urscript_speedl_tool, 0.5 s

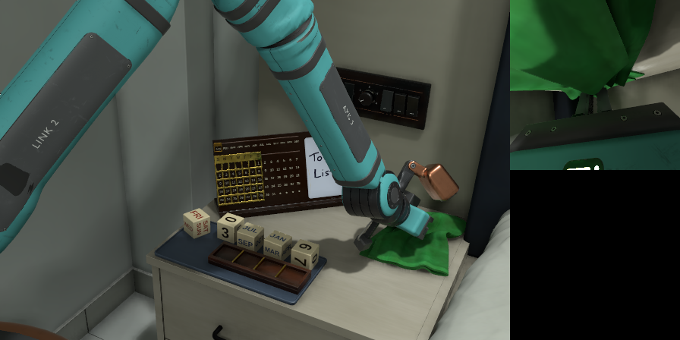R 339 686 1051, 58 64 50, -66 0 75, 8. Camera 706, 1 47 88, 100 -1 0

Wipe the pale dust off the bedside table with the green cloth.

speedl(in_tool([-0.038, 0.089, 0.045, 0.00, 0.00, 0.00]), a=5)
rq_move(243)
